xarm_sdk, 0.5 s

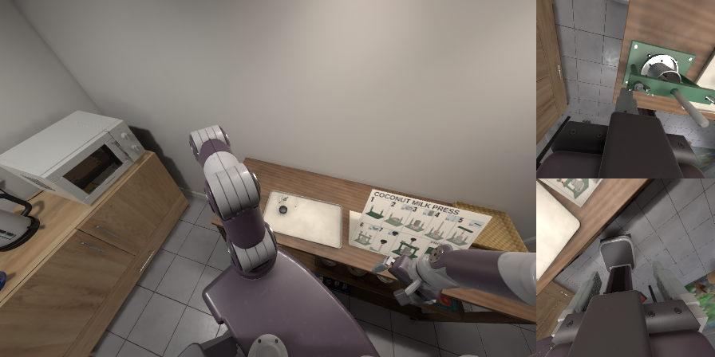R 320 -138 265, 0 0 -100, 0 -100 0, 94. L 173 596 151, 0 -1 -100, 52 -86 1, 0. Base. Head 47 52. Camera -8 58 875, 42 45 -79, 73 -68 0
right.set_servo_cartesian([320.5, -137.9, 264.7, 179.9, 0.1, 0.0])
right.set_gripper_position(850)
left.set_servo_cartesian([173.2, 596.4, 150.6, 179.4, 0.2, 31.1])
left.set_gripper_position(0)
base.move(0.0, 0.0, 0.0)
head.move(47.0, 52.1)

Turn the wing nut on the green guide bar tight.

right.set_servo_cartesian([321.1, -138.3, 264.4, 179.9, 0.0, 0.0])
left.set_servo_cartesian([220.9, 602.6, 150.1, 179.8, 0.1, 31.1])
base.move(-0.1, 0.1, 0.0)
